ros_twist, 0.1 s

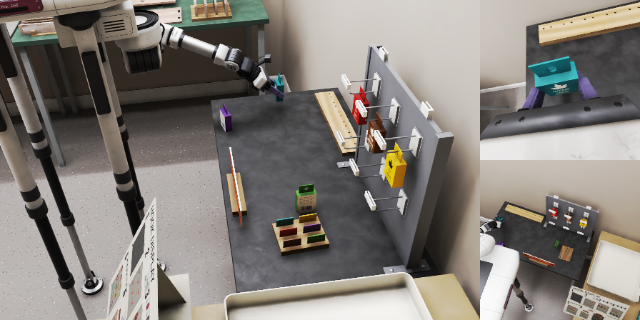R 734 217 793, 74 -12 -67, -12 -99 4, 56. Base. Camera 211 -1351 1769, 17 76 -62, 97 -26 -5

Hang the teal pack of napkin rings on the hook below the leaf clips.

twist: {linear: {x: -0.038, y: -0.210, z: 0.086}, angular: {x: -0.26, y: 0.46, z: -0.16}}
gripper: {position: 0.052}
cmd_vel: {linear: {x: 0.000, y: 0.000}, angular: {z: 0.00}}
